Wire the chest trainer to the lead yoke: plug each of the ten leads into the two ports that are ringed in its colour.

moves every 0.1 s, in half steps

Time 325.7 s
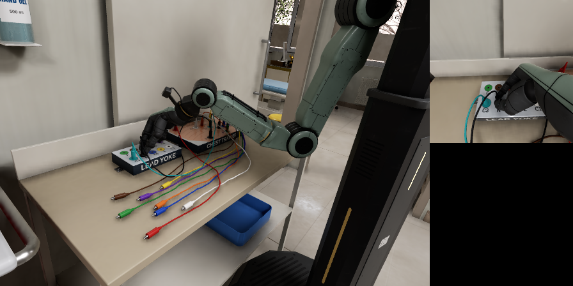C523 R451590437458582462446511584000t517543649i522569651m508554576r487552567e574574442

R500500500505492503500
R500498498508484508500t501499500i500501500
R500498498509482512500t501498500i500502500
R500498498509484512500i500502500
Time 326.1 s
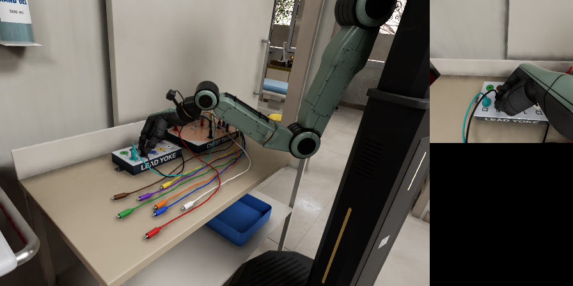C523 R451590437458583462440505579002t517541649i522571650m508554576r487552567e577575443

hold
R500500500502498502500t500499500
R500500500i499500500m500501504r500498505
Rt501500500m500500506r500498506
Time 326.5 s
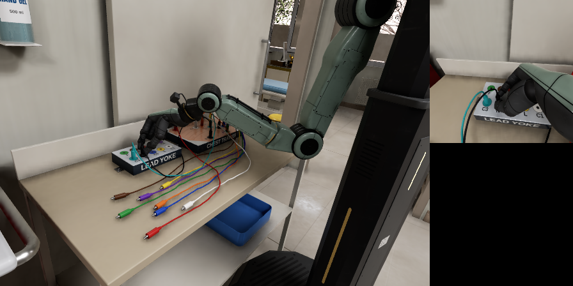C523 R451590436456582463435500576004t518540649i522572650m508554576r487552567e579575443

Rt502503500i500498500m500499512r500497512
R498500498t501506500i500494500
Rt501506500
Rt501504499i501495499r500500501
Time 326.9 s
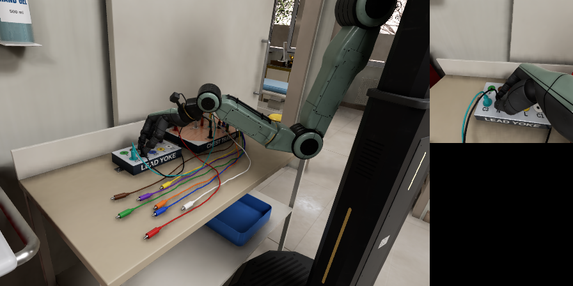C523 R451590436456582463435500576000t519542649i521570651m508553589r487548580e579575443

R498502500t502514495i502486494m500500498r500500497
Rt503523491i504478490m500500496
Rt503526490i504476489r500500496
R500502500m500500496r500500496
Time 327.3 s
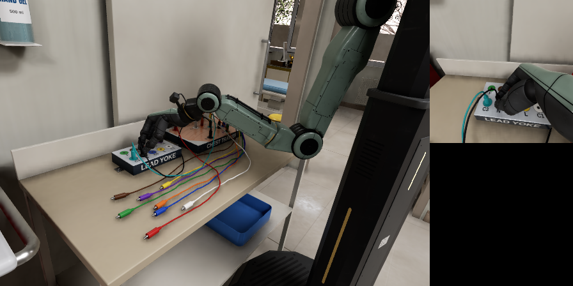C523 R451590436456582463435500576000t519543649i522568650m508553586r487548577e579575443

R500504500m500500496
Rm500500496r500500497
R500504500m500500496r500501497
hold
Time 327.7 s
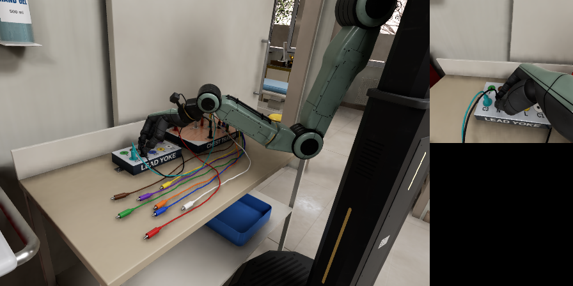C523 R451590436456582463435500576000t519544649i522568650m508553581r487549572e579575443

Rm500500497r500501497
Rt504529488i505473488m500500497r500501497
R500510500t505534484i506467483m500501497
R502516500t505535483i507466482r500501498
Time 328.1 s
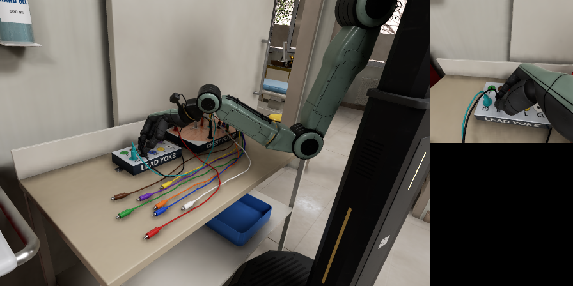C523 R451590436456582463435500576000t519544648i522568650m508554577r487550569e579575443

R502520500r499502499
R502522500
hold
hold
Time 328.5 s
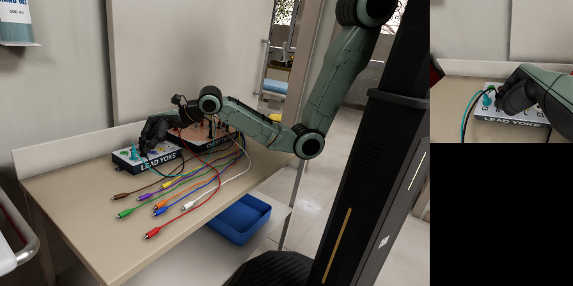C523 R451591436455581463435499576000t520544648i522568650m508554576r486552567e580576443

hold
R498520500
R497522497
R497524497
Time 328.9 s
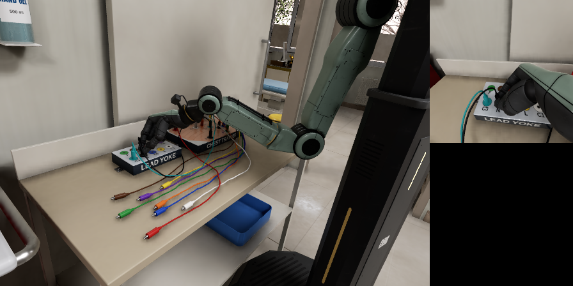C523 R451591436455581463435499576000t521544648i522568650m508554576r486552568e580576443

R497524495
R499526496
R501526496
R502526498
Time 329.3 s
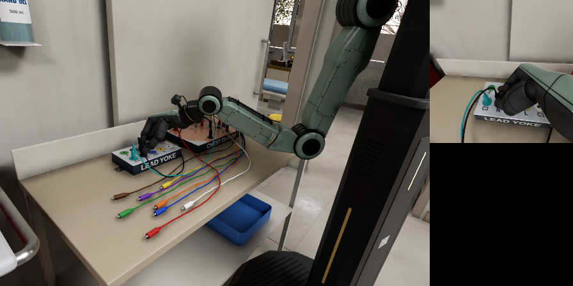C523 R451591436455581463435499576000t521545648i522568650m508554576r486552568e580576443

R504526501
R503524503
hold
hold
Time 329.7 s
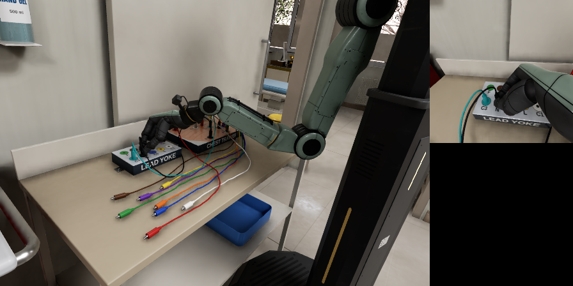C523 R451591437455581463435499576000t522545648i522568650m508554576r486552568e580576443

R499522496
hold
R498524498
hold
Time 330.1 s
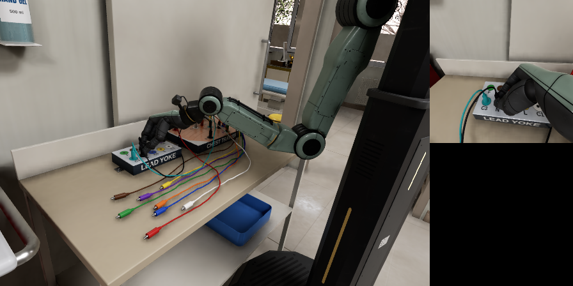C523 R451591437455581463435499576000t522545648i522568650m508554576r486552568e580576443

hold
R497512497t500518494i503482493
R497502497t500499500i500499500
R497502497i500501500
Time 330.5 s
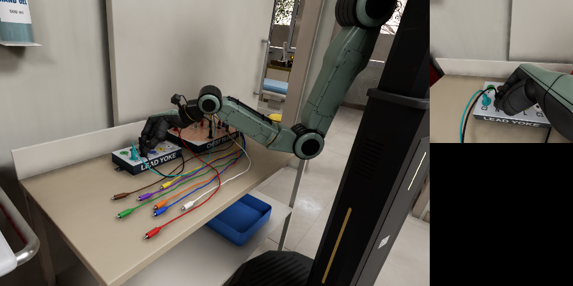C523 R451591437456582463435500576000t522543648i522569650m508554576r486552568e580576443

R497502497
R497498497t501500500
R497496497i500500499
R497494497
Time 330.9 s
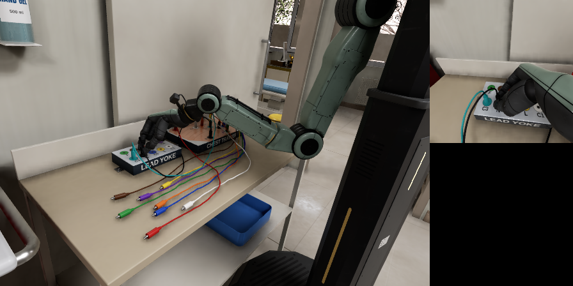C523 R451590436456582463435500576002t522541648i521571650m508554576r486552568e579576443

R497494497t501501499
hold
hold
Rt498502500m500498513r501496512
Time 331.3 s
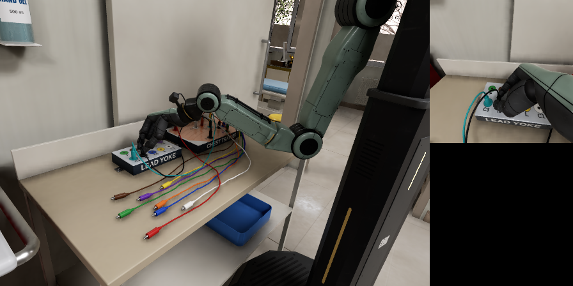C523 R450590436456582463435500576002t522541648i521571649m508554577r486552568e578575443

Rt498506499i501496499m500498510r501497509
Rt499511497i502490497m500500504r500499504
Rt501518494i503483494m500500496r500500497
R500500502t501522492i503479492r500500497
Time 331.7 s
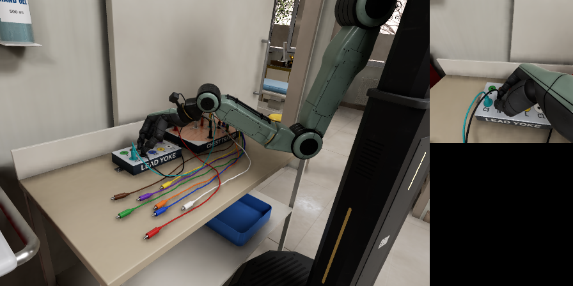C523 R450590436456582463435500576000t521543648i522569649m508552583r486549574e578575443

Rm500500496r500501497
Rt502522492m500500496r500501497
Rr500501497
R502502502m500501497r500501497
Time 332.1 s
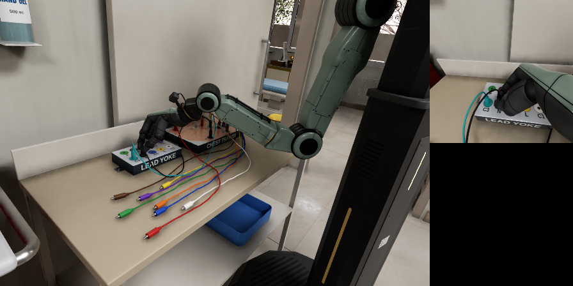C523 R450590436456582463435500576000t521543648i522569649m509552578r486550570e578575443

hold
R502502502m500501498r500501498
R504502501
R504504501
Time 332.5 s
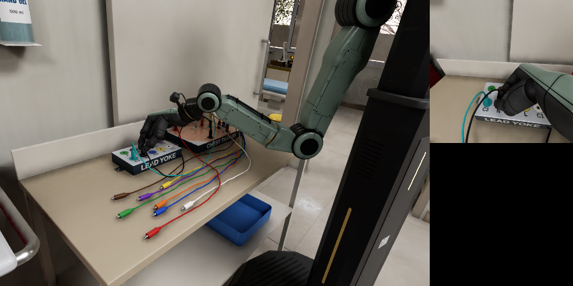C523 R451590436456582463435500576000t521544648i522569649m509554576r486551568e579575443

hold
R502506500
hold
hold
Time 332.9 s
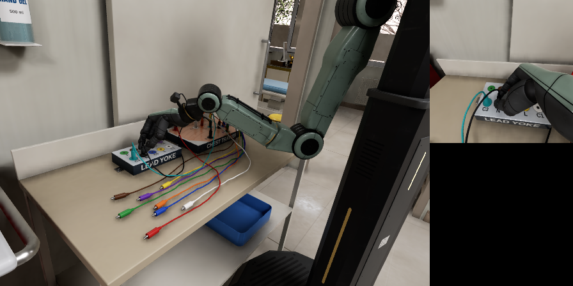C523 R451590436456582463435499576000t522544648i522569649m509554576r486551568e579575443

R502508500t503528488i505474488
R500510500t503529487i505472487
R500512500t503530487i506471487
R500514500i505471486
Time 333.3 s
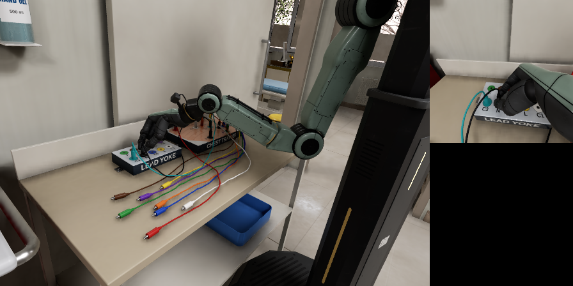C523 R451590436455581463435499576000t523544648i522569649m509554576r486551568e579576443

hold
hold
R502516498t502532486i506469485
R503518497t503533485i507467484
R503520497t503534484i507467483
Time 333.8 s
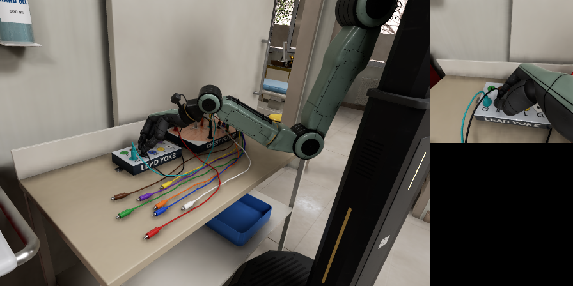C523 R451590436455581463435499576000t523544648i522569649m509554576r486551568e579576443

R503522497
hold
hold
R503516497t502534484i507466483
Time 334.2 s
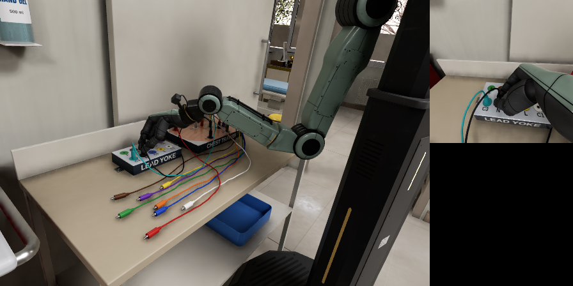C523 R451590436455581463435499576000t523545647i522569649m509554576r486551568e580576443

R503514497
R503516497t502535483
R505520497
R503522497
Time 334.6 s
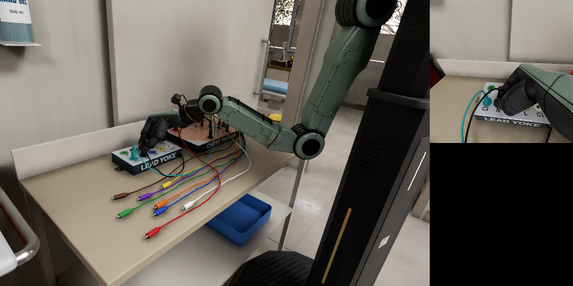C523 R451590436455581463435498576000t523545647i522569649m509554576r486551568e580576443

R503524497
hold
R503524497
hold
hold
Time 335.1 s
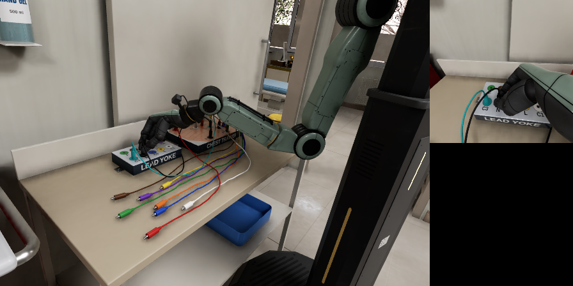C523 R451590436454581463435498576000t523545647i522570649m509554576r486551568e580576443

R501524494t502538481i508462480
R500526492t502538480i508462479
R500526492
R502528492
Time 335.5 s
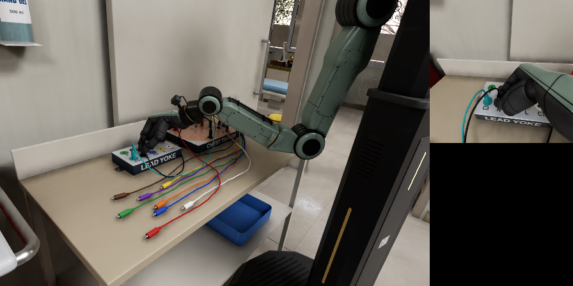C523 R451591436455581463435498576000t523545647i522570649m509554576r486551568e580576443

R504526493i508461479
R505522495
R505522497499498496500
R506522499
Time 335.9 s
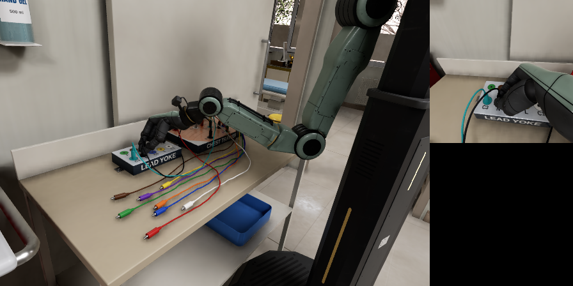C523 R451591436455581463435498576000t523546647i522570649m509554576r486551568e581576443

hold
R506520499
R505520497
R503522495
hold
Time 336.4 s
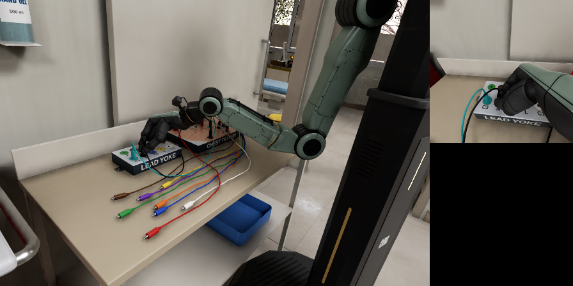C523 R451592436455581463435498576000t523546647i522570649m509554576r486551568e581576443

hold
R503512495t501520492i504479491
R503502495t500501500i500499500
Rt500499500i499500500
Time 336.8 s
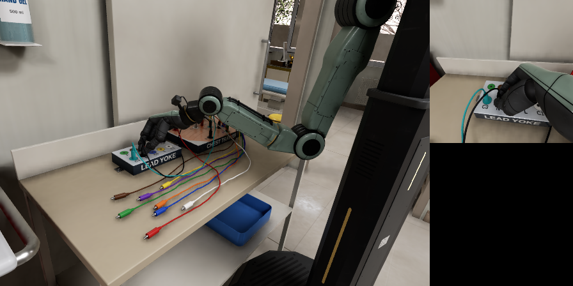C523 R452591436456582463435499576000t523545647i522572650m509554576r486551568e580576443

R503502497i499499500
R504494499t500499500i500499499
R508486502t500498500
R513476505502494498500t500497500i500499499
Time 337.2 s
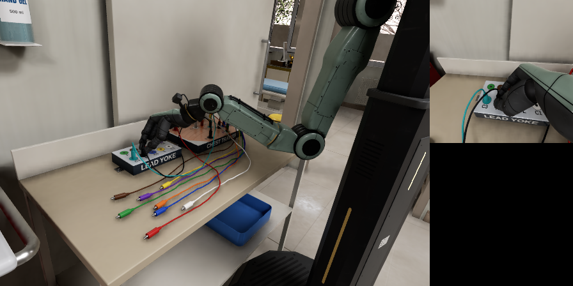C523 R453590436457582463434500575002t523543647i521575650m509554576r486551568e580576443

R517468506505488497500i500498499
R517460498508476494500
R517458489513464489500t499497501i499500500m500500502r500499503
R513460478520454486500t498497501m500497505r500499506
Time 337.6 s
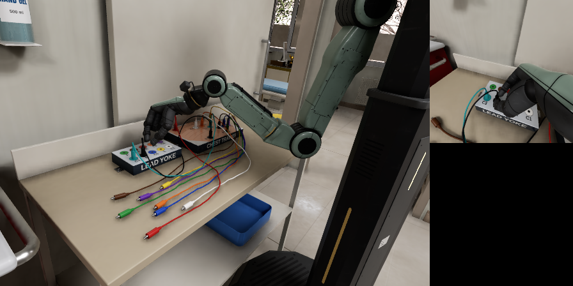C523 R457582435467586461422499563003t523541647i521574649m509553576r486551568e578575444

R509468469524446487500t498497501i500501501m500499508r500499506
R507472463525444489500t498498501m499500505r500499506
R505478458527444492500t498498500i500501500m499500503r500499505
R504484456528442496500t499499500m500500503r500499505
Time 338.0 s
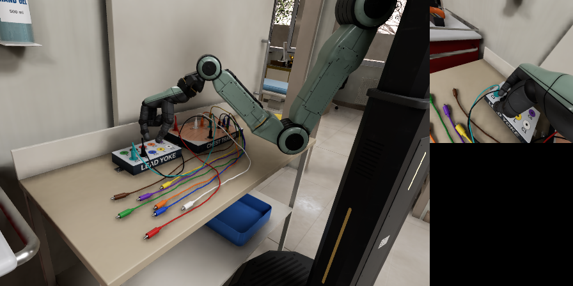C523 R460576427491596473402497520007t520538648i521575650m508552584r487549577e567573444

R502486455527442498500r500499503
R504488456527444500500m500500503
R506492454528444504500m500500503
R506494454527444508500
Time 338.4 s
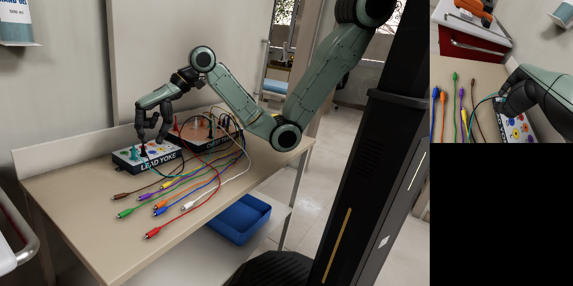C523 R461574417497600492403495475007t520537648i521576650m508552588r487548580e560570441

R506496454524442510500m500501502
R508500457524442514500
R509502459521444517500
R509506459518444519500
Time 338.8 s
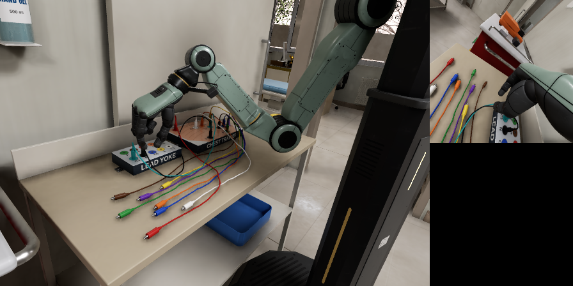C523 R462574409488599506421494439008t520537648i521576650m508552589r487548580e558569439

R509506459518444521500
R510510463515444522500
R510512465513444524500
R508514465511444525500
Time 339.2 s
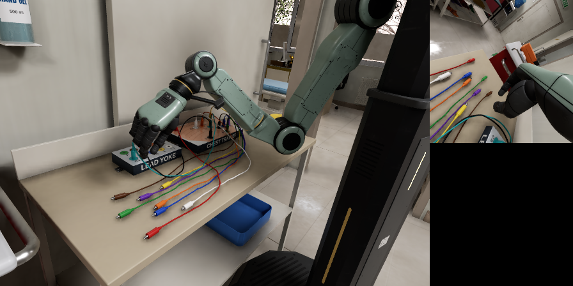C523 R463576400465593508460493408008t520537648i521576650m508553589r487548580e561570438

R508518467506444526500
R507520471502444527500
R506522473500444529500
R504526472498444528500
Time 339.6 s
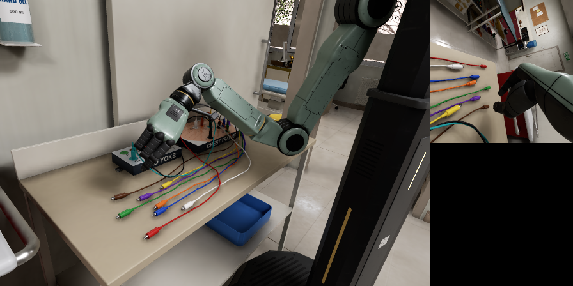C523 R464580392445583490504491400008t520537648i521576650m508553589r487548580e565572439

R502528474496442528500
R498534475492442527500
R495538476488444524500
R493542478487448522500
